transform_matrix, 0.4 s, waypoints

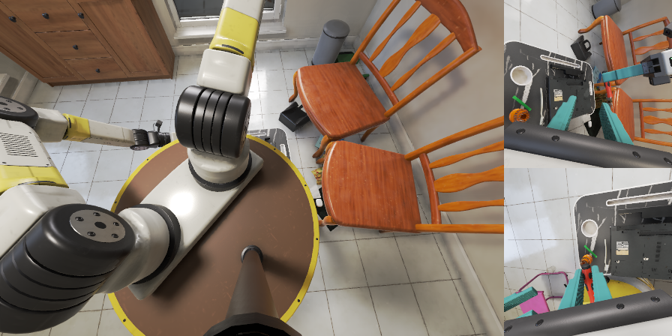R 364 -353 596, 13 27 -95, -56 -77 -30, 16. L 405 -218 612, -36 -75 -55, -65 -23 73, 45. Camera -100 -45 1375, 23 -28 -93, -77 -64 0
right matrix: 0.818 -0.561 0.129 0.364 -0.573 -0.773 0.272 -0.353 -0.053 -0.297 -0.953 0.596; gripper: 0.016
left matrix: 0.674 -0.647 -0.357 0.405 -0.617 -0.227 -0.753 -0.218 0.406 0.728 -0.552 0.612; gripper: 0.045

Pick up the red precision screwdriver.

right matrix: 0.907 -0.395 0.147 0.387 -0.422 -0.851 0.312 -0.339 0.002 -0.345 -0.939 0.624; gripper: 0.000
left matrix: 0.900 -0.185 -0.395 0.382 -0.434 -0.309 -0.846 -0.258 0.035 0.933 -0.359 0.639
